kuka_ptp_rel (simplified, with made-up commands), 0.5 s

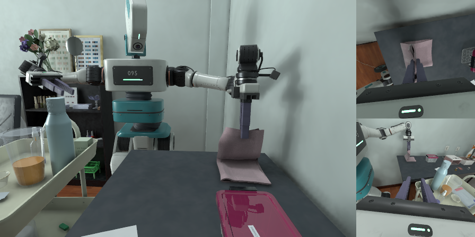R joints 104 109 -94 130 -33 56 -60, 341 -231 1000, 35 86 -37, 93 -37 0, 35. L joints 69 63 -46 81 74 -108 -80, 501 471 878, 10 0 -100, 99 -3 10, 7. Torso joints 239. Camera 1139 283 1072, -97 -5 -22, -5 100 1

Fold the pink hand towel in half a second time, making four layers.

L: PTP_REL {A1 3.24, A2 -7.04, A3 -3.32, A4 -11.35, A5 -3.62, A6 -2.39, A7 -4.70}
L: GRIP(4.4)
